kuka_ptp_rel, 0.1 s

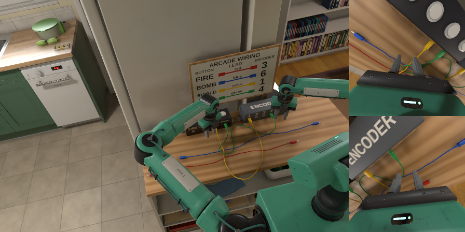R joints 103 36 -107 92 -80 80 -102, 638 -185 84, 1 1 -100, -41 -91 -1, 32. L joints 105 35 -109 92 -78 79 -100, 636 177 85, 1 0 -100, 43 -90 1, 32. Torso joints 618. Base. Camera -211 376 1130, 70 -3 -72, -18 -98 -13

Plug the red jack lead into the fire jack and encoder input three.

R: PTP_REL {A1 0.42, A2 1.17, A3 -0.24, A4 2.08, A5 -0.20, A6 -0.19, A7 6.43}
L: PTP_REL {A1 0.61, A2 3.45, A3 -0.55, A4 1.71, A5 -0.20, A6 0.71, A7 3.64}
